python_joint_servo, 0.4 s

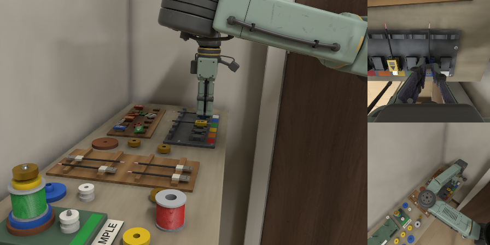R joints -26 101 89 114 80 86 84, 607 -236 42, 0 0 -100, 14 -99 0, 14. Torso joints 618. Base. Camera 420 617 276, 27 -91 -30, -96 -29 4
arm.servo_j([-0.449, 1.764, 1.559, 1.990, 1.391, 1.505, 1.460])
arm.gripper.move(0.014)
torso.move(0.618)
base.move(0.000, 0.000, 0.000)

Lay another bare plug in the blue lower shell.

arm.servo_j([-0.451, 1.763, 1.561, 1.995, 1.394, 1.502, 1.459])
arm.gripper.move(0.024)
